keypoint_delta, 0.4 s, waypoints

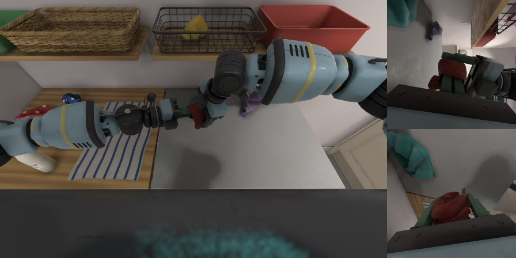R 29 393 348, -25 94 22, 30 30 -91, 71. L 10 370 344, 92 17 34, 26 -94 -22, 4. Base. Head 0 54. Camera 577, 0 81 59, 100 0 0

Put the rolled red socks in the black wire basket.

R498499506503504486494495514 L500500500499504501501495499 B500500500
